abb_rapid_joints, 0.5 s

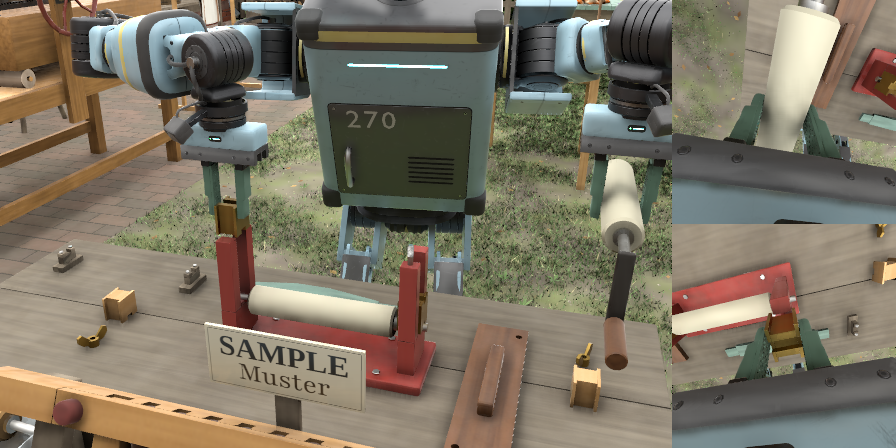R joints 125 43 -92 105 98 -92 70, 491 -198 225, 0 0 -100, -13 -99 0, 33. L joints 141 50 -108 93 -73 91 32, 529 313 270, -1 -1 -100, -13 -99 1, 44. Torso joints 419. Base. Camera 1338 129 581, -90 -18 -39, -19 98 -1
T_ROB_R: MoveAbsJ [125.4,42.7,-92.5,105.0,98.1,-92.4,69.9], vmax, fine, tool0;
T_ROB_R: g_MoveTo 33.2;
T_ROB_L: MoveAbsJ [141.0,50.3,-108.4,92.5,-73.1,91.0,32.4], vmax, fine, tool0;
T_ROB_L: g_MoveTo 43.6;
Set_torso [418.8];
Set_base [0.0,0.0,0.0];

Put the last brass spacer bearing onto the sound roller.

T_ROB_R: MoveAbsJ [121.9,43.0,-95.5,106.2,94.2,-87.8,70.4], vmax, fine, tool0;
T_ROB_R: g_MoveTo 0.1;
T_ROB_L: MoveAbsJ [141.1,50.2,-108.4,92.4,-73.0,91.2,32.4], vmax, fine, tool0;
T_ROB_L: g_MoveTo 33.6;
Set_torso [419.7];
Set_base [0.2,-0.1,0.0];
